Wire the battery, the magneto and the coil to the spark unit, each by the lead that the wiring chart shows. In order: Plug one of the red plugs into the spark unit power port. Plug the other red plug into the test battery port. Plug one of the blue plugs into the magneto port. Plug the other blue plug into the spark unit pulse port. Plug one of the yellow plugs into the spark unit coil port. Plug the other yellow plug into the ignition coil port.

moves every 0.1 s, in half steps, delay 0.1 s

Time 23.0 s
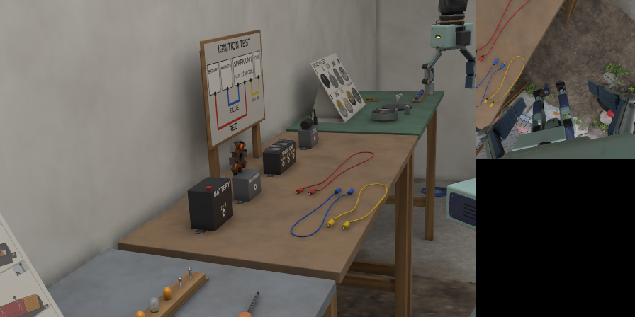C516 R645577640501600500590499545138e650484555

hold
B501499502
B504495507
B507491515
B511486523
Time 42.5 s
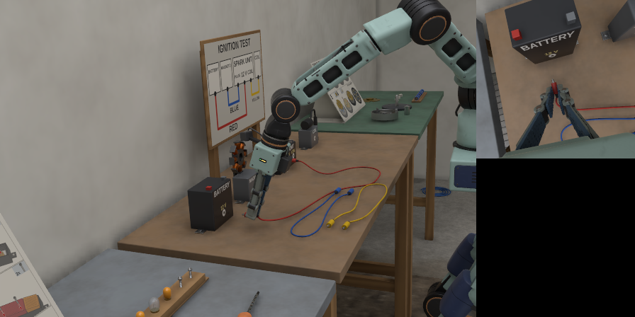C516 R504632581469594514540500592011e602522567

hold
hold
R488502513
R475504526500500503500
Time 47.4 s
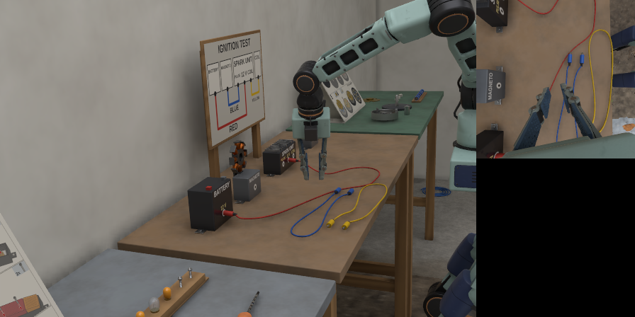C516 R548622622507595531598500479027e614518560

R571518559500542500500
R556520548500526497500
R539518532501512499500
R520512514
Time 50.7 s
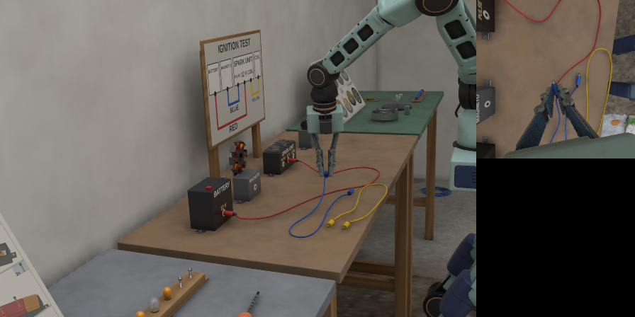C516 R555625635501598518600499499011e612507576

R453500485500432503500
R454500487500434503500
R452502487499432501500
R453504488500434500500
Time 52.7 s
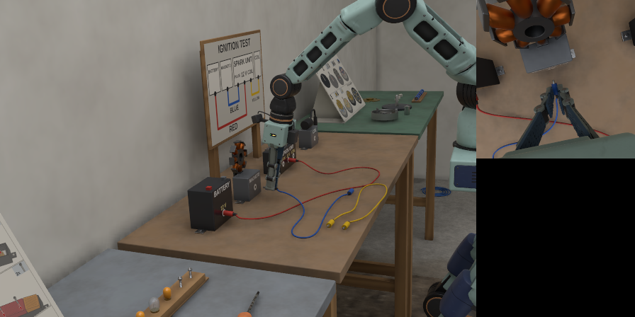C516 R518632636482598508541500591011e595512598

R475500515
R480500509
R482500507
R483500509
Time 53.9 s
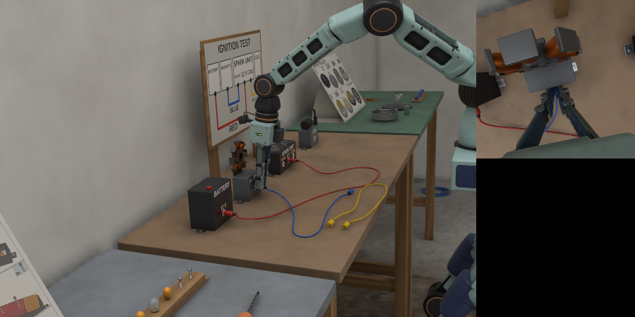C516 R511633640486599506540500592011e588519602

R480500509
R492500503
R500500500
R504498498
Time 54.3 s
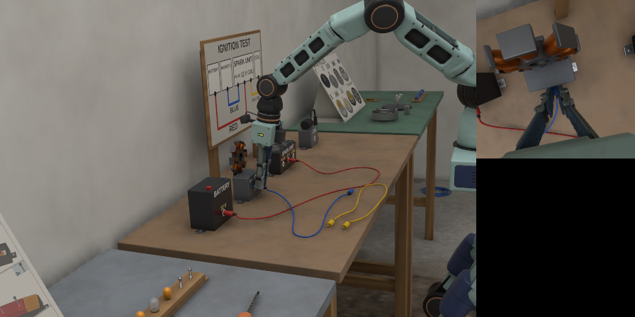C516 R511633640483598508541500591011e589518602

R504498498
R504498498
hold
hold
R501500499
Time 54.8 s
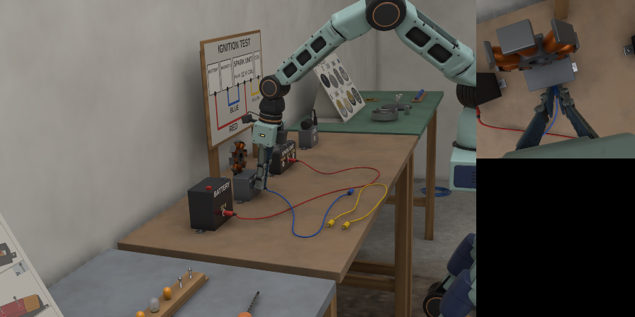C516 R511633639481598508541500591011e590516601

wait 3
R500500500
R500500500500500500500
hold
hold
R500500500500500500516
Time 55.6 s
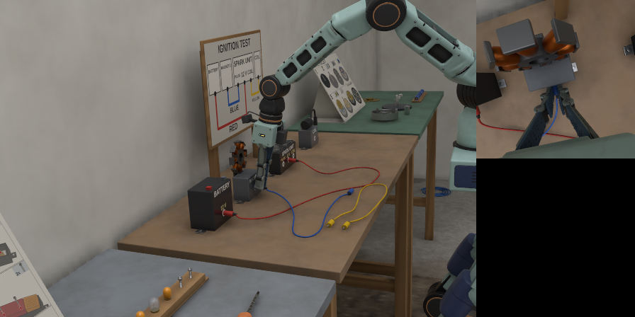C516 R511633639482598508541500591011e590516601

hold
hold
hold
R504494498
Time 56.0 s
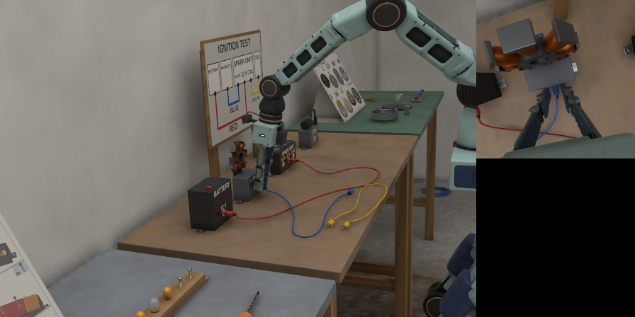C516 R511633639482598508541500591027e590516601

R517476494
R535458487500504500500
R559446479500518500500
R577450474501536501500
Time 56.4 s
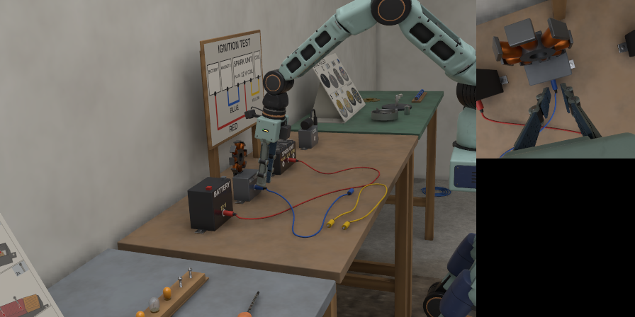C516 R515628638481598509542500591027e595512600

R582466479503552503500
R576486484504562501500
R569496489503568500500e534502430
R566500492503570500500
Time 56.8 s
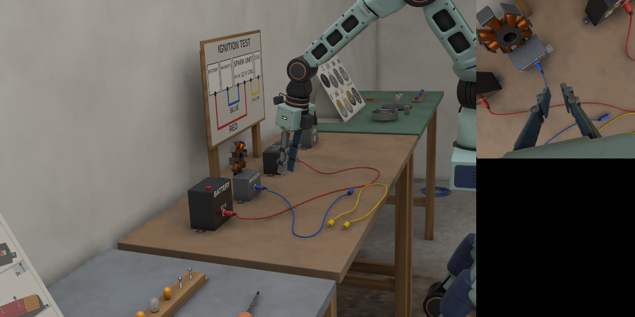C516 R532620634483597516571500571027e608503590

R565502493506570500500
R564502494506568500500
R562502496506568500500
R564504497506568500500
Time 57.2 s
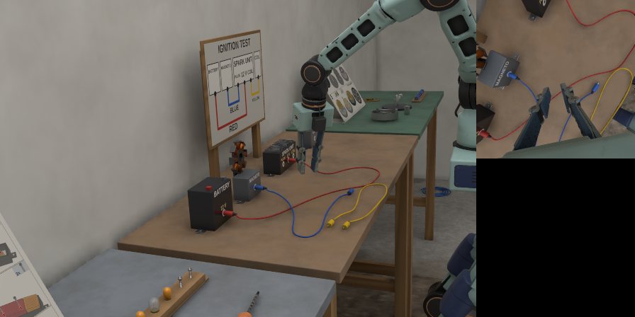C516 R546620632493597525597500526027e614506575

R568508496504566498500
R572510497504566498500e506534453
R572516497506558497500
R566522497503546497500
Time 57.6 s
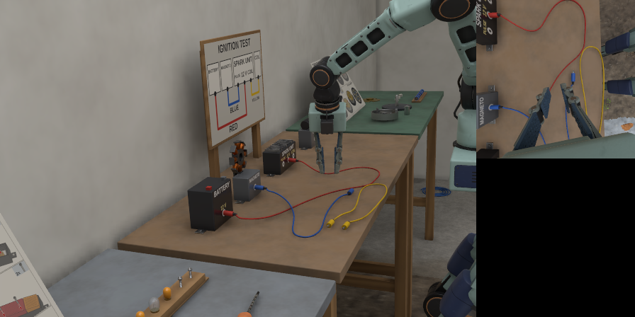C516 R561622632507596529597501476027e617512565

R549522498501526499500
R531518499
R514510497
hold
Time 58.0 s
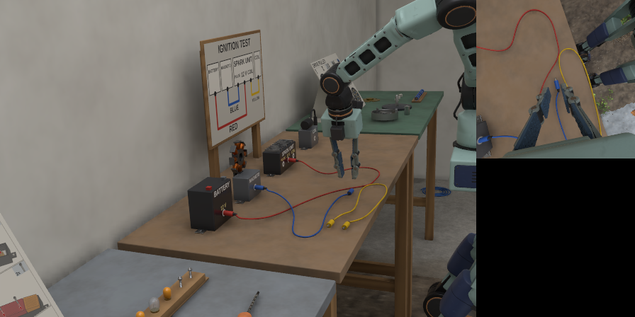C516 R572626631514595528589501455027e619515560

hold
hold
R500522506499502499492
R502544510
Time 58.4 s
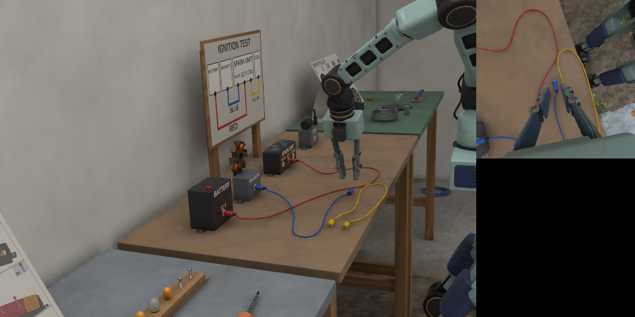C516 R572627631514595528589500455027e619515560

R500552508
R502548504
R500536503
R499520501
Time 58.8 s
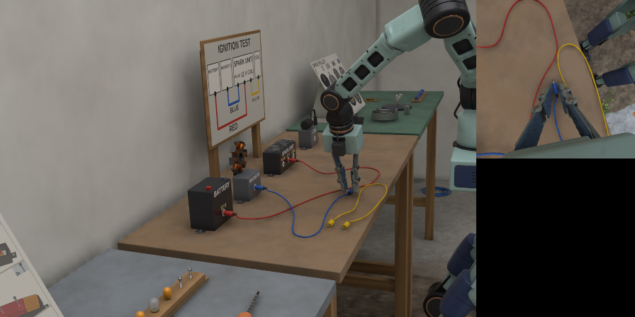C516 R573638633515595527589499454019e612519561

R500510500
hold
R501504499500500500490
R501506499500500500490
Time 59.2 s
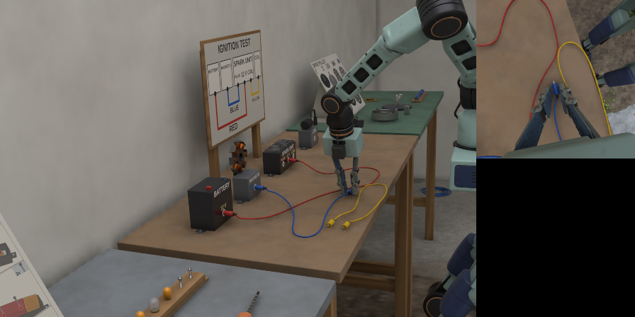C516 R573639633514595527589500454019e610520562

R500506500499500499490
R500506500499500499493
R500504500500500500494
R500504500500500500494
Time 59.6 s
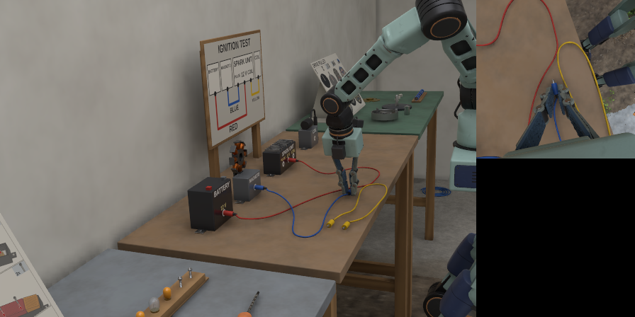C516 R573639633515595527589499454012e610520562

R500504500500500500494
hold
hold
R500480503
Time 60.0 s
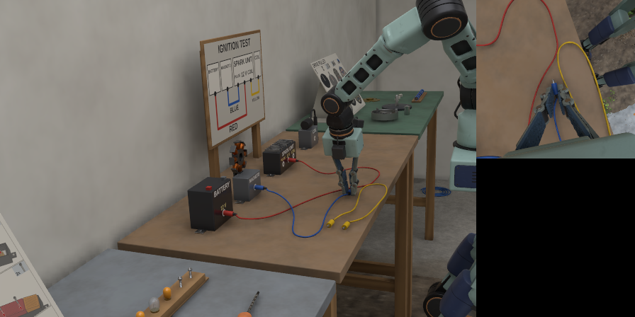C516 R573639633514595527589500454011e610520562

R497454509500494500500
R492440531500474500500e524462518
R484440554501450499500
R479460568501438499500
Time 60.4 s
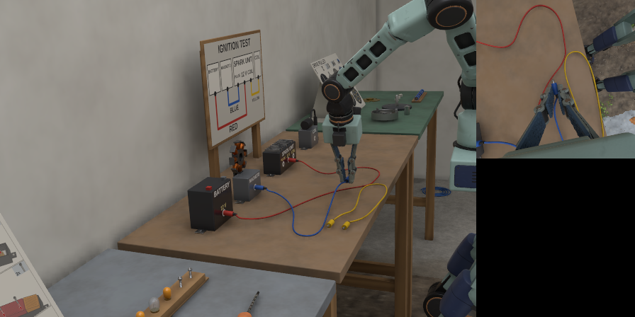C516 R571629637510595529595500467011e614515564

R476480571503434500500
R476494568501434501500
R479498566501432501500
R480498564501432501500
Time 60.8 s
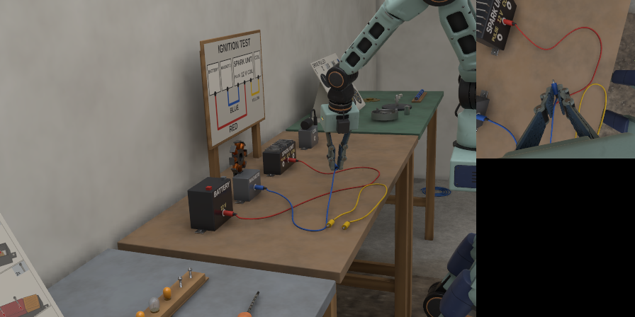C516 R566625653495595531599499517011e615503580

R479500563501430501500
R476502563501432501500e507472612
R473502563501434501500e501486603
R472506561500438500500e495496598
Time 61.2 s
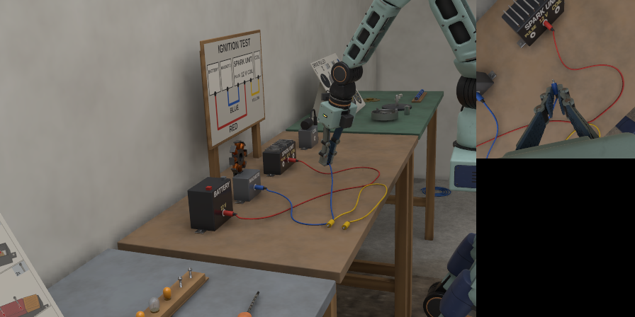C516 R561626667480595525577499563011e616494604

R470510566500440500500e489506595
R466518564500450503500e482516591
R459526560500464503500e473524583
R461526546501478501500e470526560
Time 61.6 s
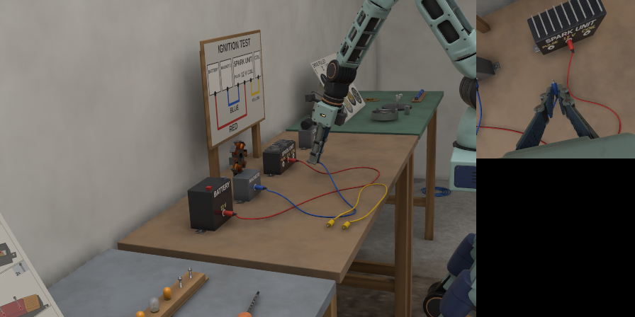C516 R553629680471594515547500588011e613496624

R472520526e475522532
R483512512e485514513
R492508506e492508506
R497504503e494504503
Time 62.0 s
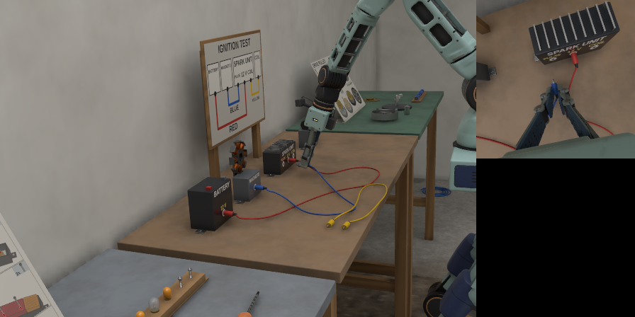C516 R548633685470594514541500591011e608500633

Re499502501
R500500500
hold
hold
R493500507
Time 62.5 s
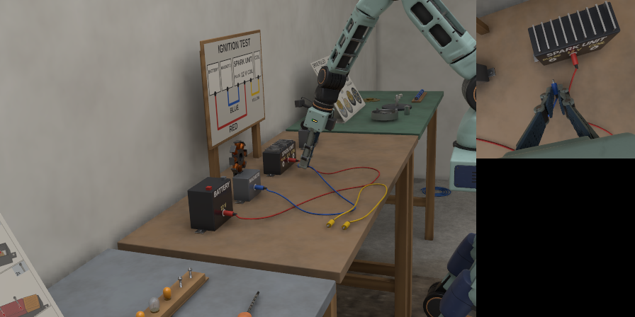C516 R547633686470594514541499591011e607501633

R483502517499498501500
R475502526
R471500527
R471500522
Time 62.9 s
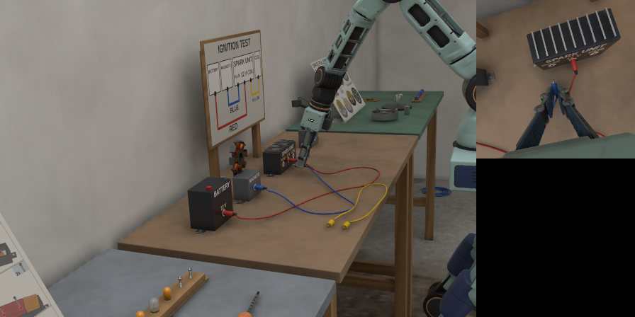C516 R544633689469594513540500592011e605503635

R473500516
R479500510
R483500509
R483500509
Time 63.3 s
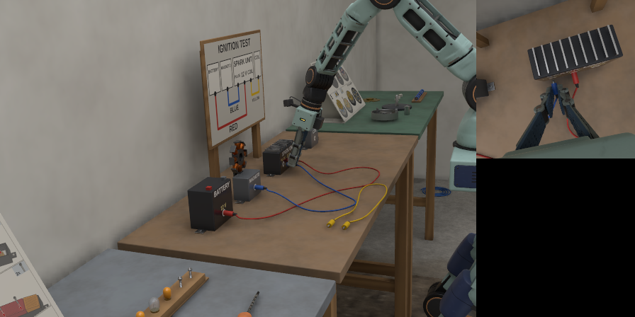C516 R539633693469594513540500592011e601506636

R479500508
R475500509
R471502511
R465502513
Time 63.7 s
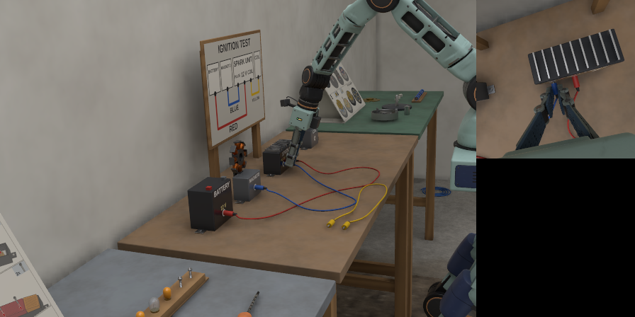C516 R537633694471595512540500592011e599508636

R465502513
R462502516
hold
hold
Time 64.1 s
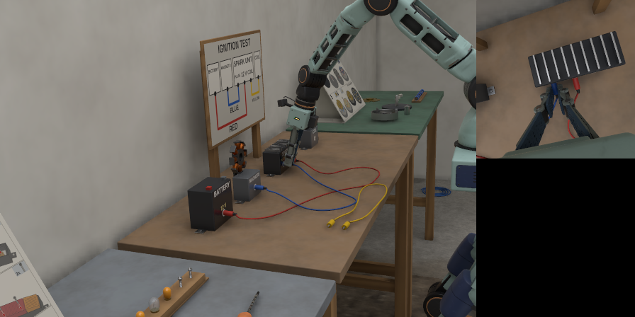C516 R536633694473596511540501592011e597510636

R478502509
R490502502
R499502499e513488498
R503500497
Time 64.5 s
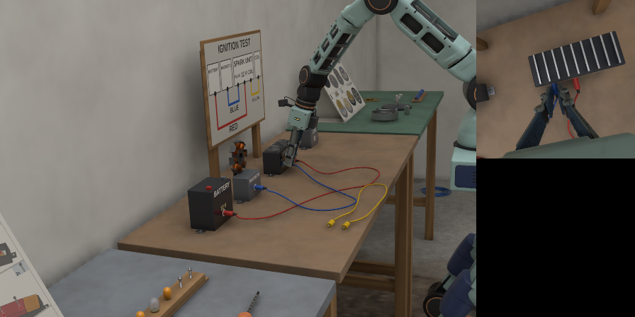C516 R536633694471595512540500592011e599508636

R503500497
hold
hold
R503500497499500499516
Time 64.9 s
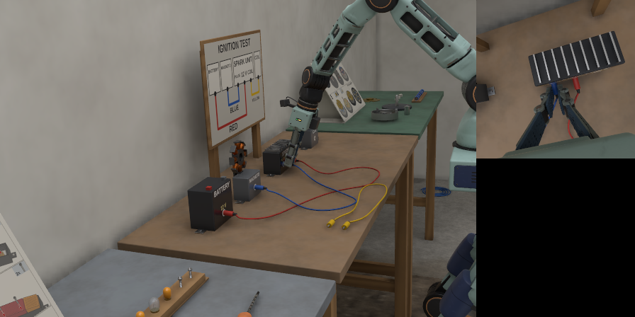C516 R536634694469594513540500592011e599508636

hold
hold
hold
R507490496
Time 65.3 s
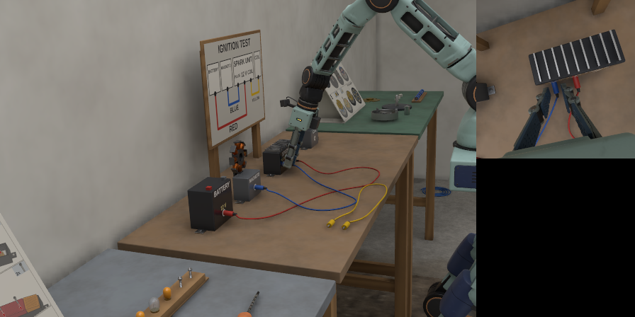C516 R537634694470594513540500592027e599508635

R517470488
R530452468501494501500
R545446438500486500500
R548452410500476500500
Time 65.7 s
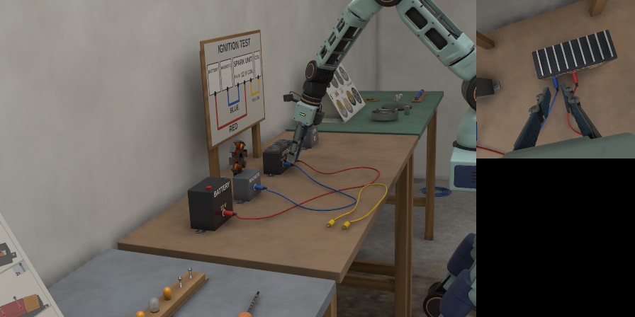C516 R542626689469594512537500593027e609499630

R540472395499464499500
R529488389499456499500
R522496388500450497500
R516498391500448497500
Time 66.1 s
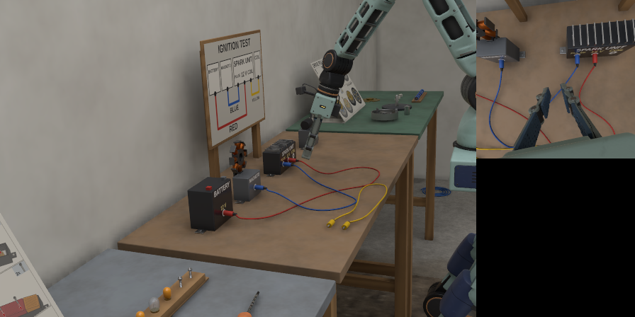C516 R549621669467594505515500599027e620492626

R510500388499446499500
R508500394499446499500
R506500392499444499500
R503500392499444499500
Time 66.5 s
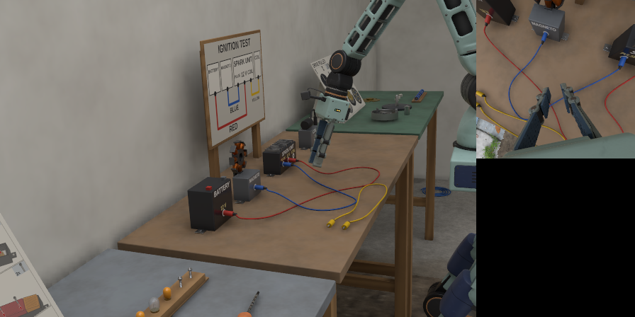C516 R552620645468595492475499597027e627489624

R503502392499444499500e495500482
R503504392499446499500
R502504391499448499500
R502506388499450499500
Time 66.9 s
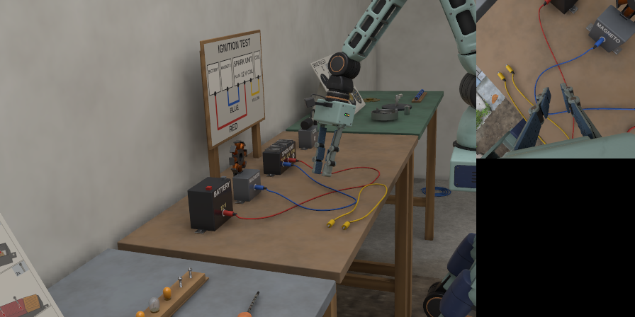C516 R553621618476595479434500575027e626489619

R502510385500454500500
R503514390500462500500
R504518398500474500500
R504518421500484500500
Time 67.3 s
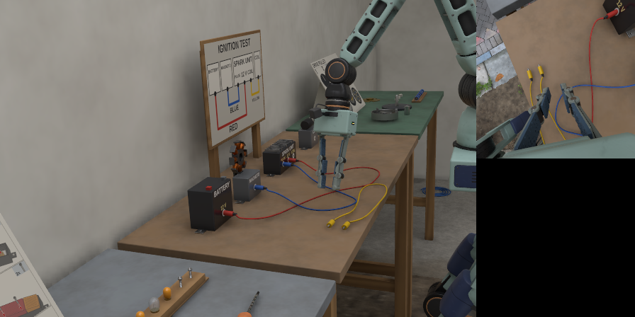C516 R554623597484595474415500552027e623490615

R503514448
R502508474
R501504490
hold
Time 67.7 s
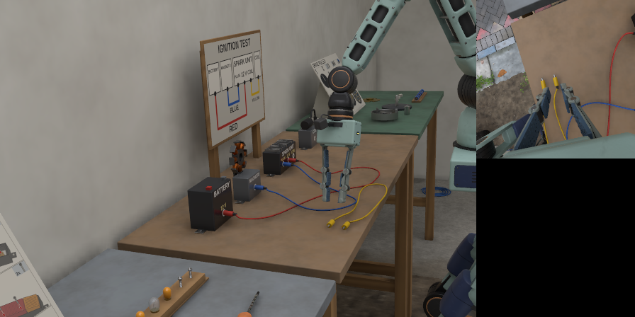C516 R555626584486595473411500546027e620492611

hold
hold
R493520493
R487542485499500501500
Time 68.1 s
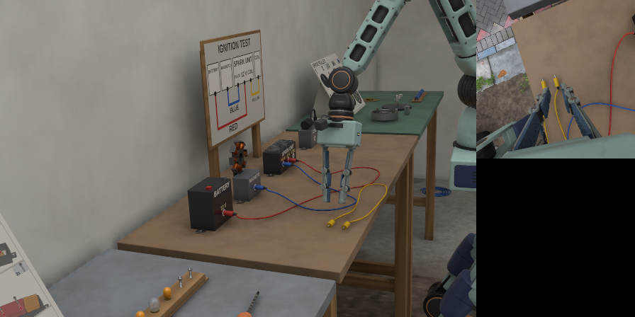C516 R555626584486595473411500546027e620492611

R488552486
R493548493
R497536497
R499522499e483512498
